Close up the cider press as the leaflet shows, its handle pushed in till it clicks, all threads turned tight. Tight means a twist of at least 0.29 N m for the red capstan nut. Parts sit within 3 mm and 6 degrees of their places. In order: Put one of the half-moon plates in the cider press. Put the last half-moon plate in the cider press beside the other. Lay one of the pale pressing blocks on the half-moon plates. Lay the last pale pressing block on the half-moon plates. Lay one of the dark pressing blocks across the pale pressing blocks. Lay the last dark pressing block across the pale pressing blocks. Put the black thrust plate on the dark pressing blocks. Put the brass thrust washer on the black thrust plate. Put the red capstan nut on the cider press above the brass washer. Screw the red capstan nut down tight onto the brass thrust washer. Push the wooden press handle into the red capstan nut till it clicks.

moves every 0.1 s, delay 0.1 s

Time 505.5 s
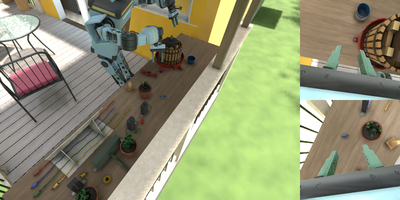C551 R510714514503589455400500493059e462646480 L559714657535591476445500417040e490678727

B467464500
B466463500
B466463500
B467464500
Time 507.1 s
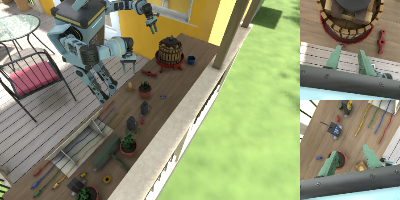C551 R461714483503589455400500493059e414646449 L511714626535590476445500417040e442678696

B502491500
B502487500
B502484500
B502481500
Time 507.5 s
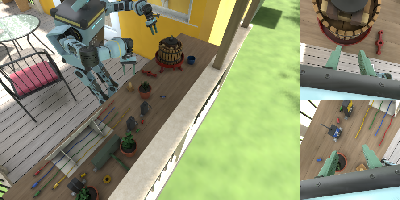C551 R461714479503589455400500493059e414646446 L510714622535591476445500417040e442678693

B503478500
B503475500
B503472500
B504469500
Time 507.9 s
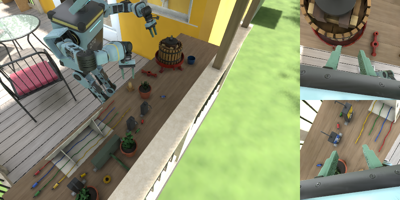C551 R460714467503589455400500493059e412646433 L509714610535591476445500417040e440678680

B504468500
B505466499
B505464499
B505463500
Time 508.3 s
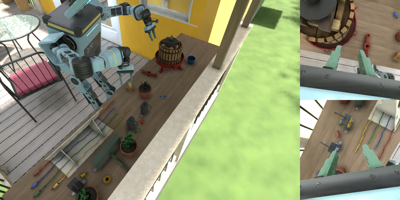C551 R458714452503589455400500493059e410646418 L507714595535591476444500417040e438678665

B505463500
B505462500
B505462500
B505462500
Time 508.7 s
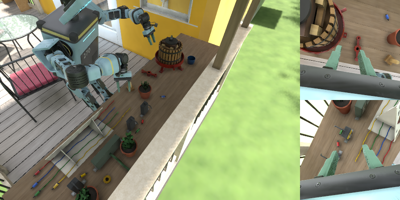C551 R455714435503589455400500493059e408646401 L505714578535591476444500417040e436678648

B505462500
B505463500
B505464500
B504466500
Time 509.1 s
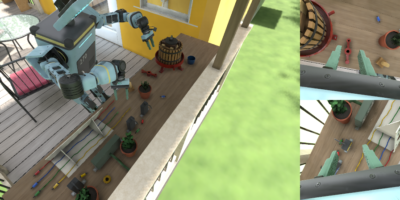C551 R453714421503589455400500493059e406646389 L503714564535591476444500417040e434678636

B504468500
B504470500
B504472500
B503475499
